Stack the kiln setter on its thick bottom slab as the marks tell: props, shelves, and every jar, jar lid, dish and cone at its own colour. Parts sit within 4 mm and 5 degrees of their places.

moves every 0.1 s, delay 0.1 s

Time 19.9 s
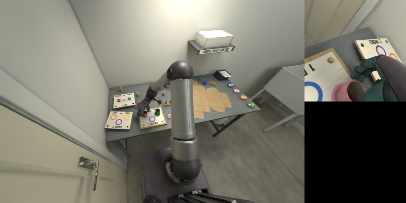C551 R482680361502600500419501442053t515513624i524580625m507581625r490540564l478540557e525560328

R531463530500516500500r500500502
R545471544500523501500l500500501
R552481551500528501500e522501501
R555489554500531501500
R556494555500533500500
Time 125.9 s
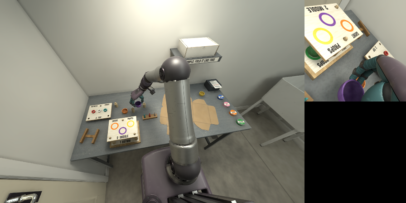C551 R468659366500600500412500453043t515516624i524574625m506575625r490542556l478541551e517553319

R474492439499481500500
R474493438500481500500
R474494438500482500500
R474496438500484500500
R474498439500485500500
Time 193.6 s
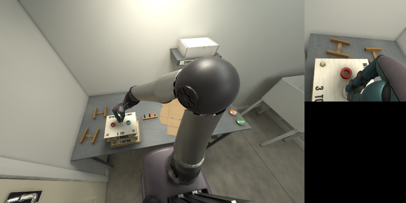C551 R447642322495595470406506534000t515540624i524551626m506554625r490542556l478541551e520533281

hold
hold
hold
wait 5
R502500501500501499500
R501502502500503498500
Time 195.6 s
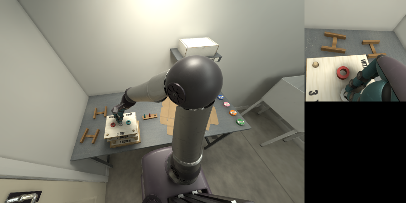C551 R446646325499595470410513542000t515540624i524551626m506554625r490542556l478541551e517535284

R501502497507500501500
R502502495509500502500
R503502494511500502500
R502502494512500502500
R502503493513500502500
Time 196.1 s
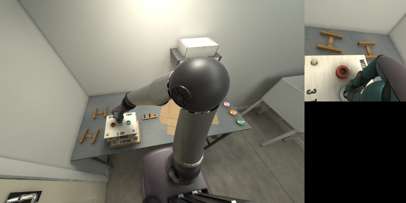C551 R446647325498598481410506543000t515541624i524551626m506554625r490542556l478541551e518534282

R502504493513500502500
R503503495510500502500e504498493
hold
R501500499
R501500499
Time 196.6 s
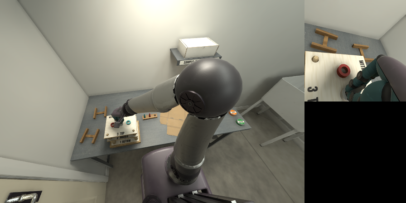C551 R446649324495600495410498543000t515541624i524551626m506554625r490542556l478541551e521533278

hold
Rt503512496i498494497m500495498r500501499
Rt501506498i499496499m500497499
Rt500501500i500499500m500499500r500499500
Rt500498500i500502500m500502500r500499500
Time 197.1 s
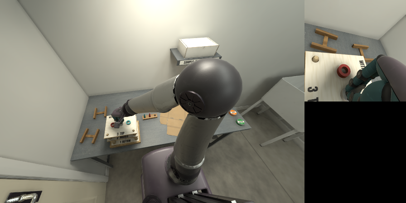C551 R446649323495600495410498543000t515540624i524551626m506554625r490543556l478541551e520533278

Rt500496500i500506501m500504500
Rt500491500i500512500m500510500r500499502l500499501
Rt501489499i500516499m500513500r500497503
Rt501493500i500514499m500509500r500499506l501498505
Rt500498500i500505499m501501500r500500504l501499504
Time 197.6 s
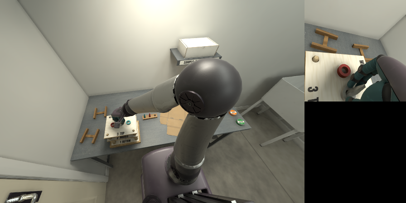C551 R446649323495600495410498543019t515530624i523563626m506566625r490540559l478540552e520533278

Ri500499500r500499503
Rr500500502l500500502
Rr500500502
Rr500500502l500500502
R501493499r500500502l500500502
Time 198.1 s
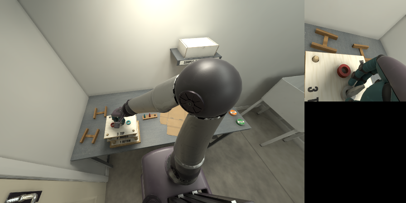C551 R446649323495600495410498543020t515529624i523565625m507565625r490540564l478539557e520533279

R501480499
R501463502r500501501
R501448507500499500500
R500442516r500500501
R500444529499499500500
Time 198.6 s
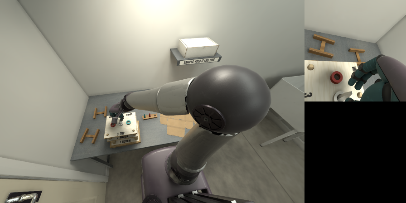C551 R446637325495600495410498543020t515529625i523565625m507565625r490540566l478539559e524532271

R500452542498499500500
R502464554498498500500
R506478560
R513492563499498501500
R520505561499498501500
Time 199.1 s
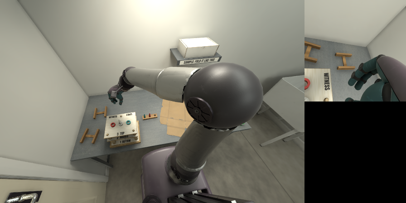C551 R446620344496600493409499541020t515529624i523565625m507565625r490540566l478539559e523532273

R528517556498498501500
R535527547498497501500
R541535536
R545541525499498500500
R548544515499498500500
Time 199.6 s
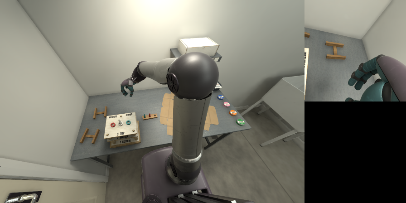C551 R459629365495599490407499538020t515529624i523565625m507565625r490540566l478539559e519536290

R548546507498498500500
R548548500498498500500
R546549494499498500500
R544550490499498500500e511512524
R542551487499498501500e511514526
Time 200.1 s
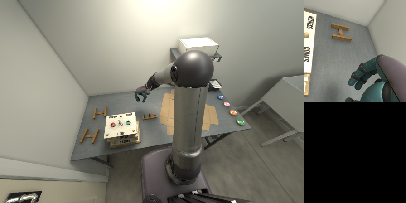C551 R478650367495599487406500535020t515529624i523565625m507565625r490540566l478539559e522540301

R538553486499498500500
R532553486499498500500
R522548489
R514538492499499500500
R506522496
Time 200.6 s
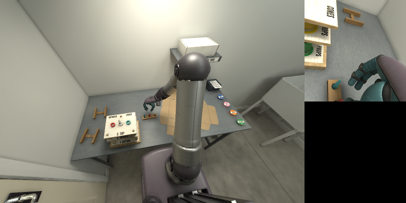C551 R492671362495599486405500532020t515529624i523565625m507565625r490540566l478539559e527547313

hold
R501501499
hold
hold
R501508500
R501517500
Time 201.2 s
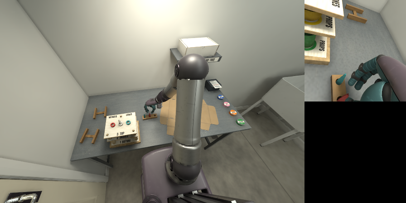C551 R493675361495599485405500532020t515529624i523565625m507565625r490540566l478539559e529550317

R501528499
R501532499
R500531499
R500526500
R501517500
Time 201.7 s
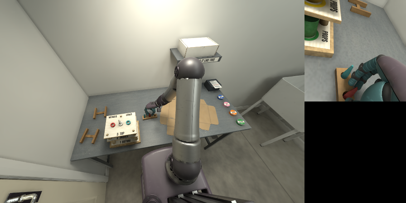C551 R493687361495599485405500532020t515529624i523565625m507565625r490540566l478539559e531556325

hold
hold
hold
Rt500505500i500495500m500496500
hold
Rt500505500i500494500m500496500
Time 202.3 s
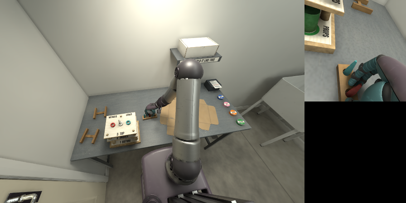C551 R493690362495599485405500532018t515530625i523563626m507564625r490540566l478539559e532560328

Rt500505500i500494500m500495500
Rt500505500i500494500
Rt500505500i500494500m500495500
Rt500505500i500495500m500495500
Rt500500499i500498499m500495500
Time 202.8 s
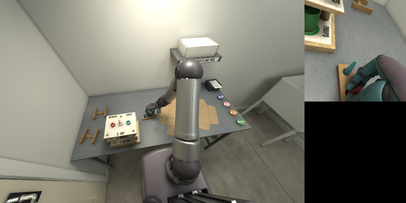C551 R493690361495599485405500532002t515538625i524555626m507557625r490540566l478539559e532560328

Rt501503499i500497499m500499500
Rt501508498i499496499m499499499r500500499
Rt501513496i499494498m499498498r500500497l501500498
Rt501514495i498492497m499495497
R500497499t502512496r500500497l501501497e496498499
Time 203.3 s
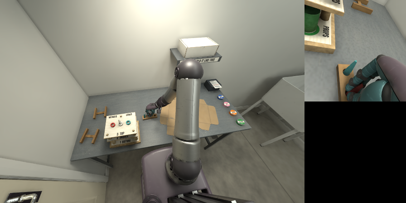C551 R493690362495599485405500532000t514541624i524552626m506555625r490540565l479539559e532560328

R500484499m500494497r500500497e494489490
R499467498501500500500t502510497r500500497l500500498e492477478
R496449496503500499500r500500497l500500498e490465462
R491438492504501499500e488459450
R484434488505500498500r500501497l500501498
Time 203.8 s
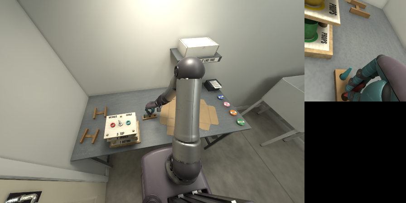C551 R492679361496599487405500532000t514542624i525551626m506555625r490540560l479540554e529550317

R477435483505500498500
R471438479505500497500l500501498
R466442475505501497500r499501498l500501498
R461447471506501497500
R457452469506500497500
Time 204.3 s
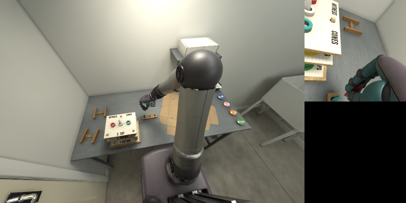C551 R483655355499600494406501533000t514542624i525551626m506555625r490541557l478541552e525538296

R454457466507500496500t503511496r500502499
R451461465506500496500
R448466463506500497500
R446470461506500498500
R445477461506501498500
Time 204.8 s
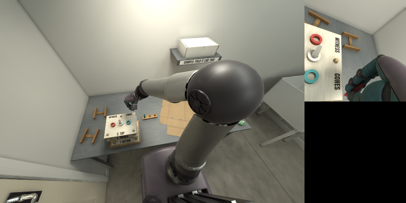C551 R461636340505600504406503533000t514542624i525551626m506555625r490543556l478542551e526532272

R444484460506501498500
R446498462505501498500
R451513465504500498500
R467529476
R483535487
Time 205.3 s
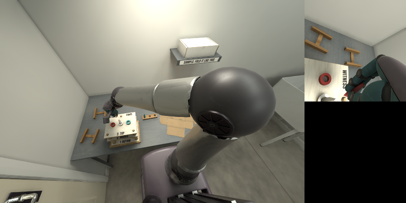C551 R439634325509599512406504534000t514542624i525551626m506555625r490543556l478542551e521532272

R496528496
R501515499
hold
R502500500501501500500
hold
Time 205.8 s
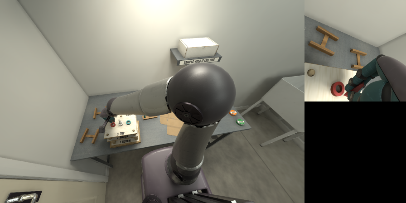C551 R436642323509599512406504534000t514542624i525551626m506555625r490543556l478542551e517533275

hold
hold
R501499499
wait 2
R500500499t502510497i497492497m500493497
R499502498500502501500
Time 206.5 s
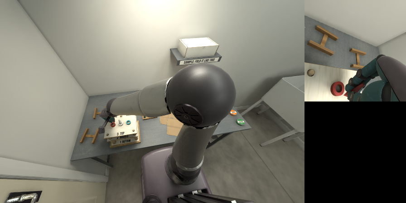C551 R436642323509599513406504535000t514542624i525551626m506555625r490543556l478542551e516533275

R498504497500504501500
R498505496500505501500
R498504495500505501500
R498504495501505501500
R498503495501504501500
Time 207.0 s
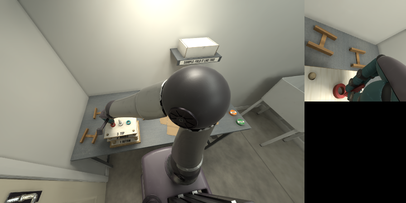C551 R435644322509599512408504539000t514541624i524551626m507554625r490543556l478542551e514533274

R497504495501503500500
R497504496500502500500
R497504496
R499503498499501502500
R500502499497500504500
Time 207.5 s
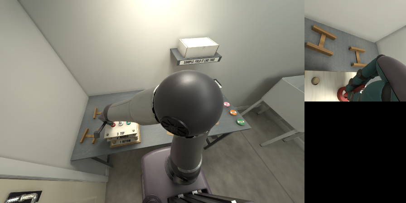C551 R433646320509599512410503543000t514541624i524551626m507554625r490543556l478542551e511534271

R503503500495500506500
R504502501494500507500t503511496i498494497
R504502502494500508500
R505502503493500508500
R505504503493500509500
